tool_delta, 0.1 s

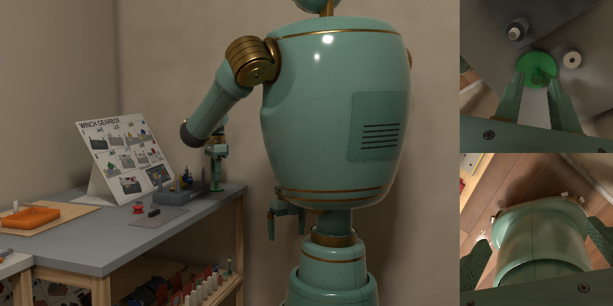R 190 519 1569, 0 100 0, 88 0 47, 110. L -51 350 1710, 0 100 0, -37 0 93, 28. Base. Camera 1202, 0 15 99, 100 0 0

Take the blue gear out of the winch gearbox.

R500500500 L502499450 B500500500
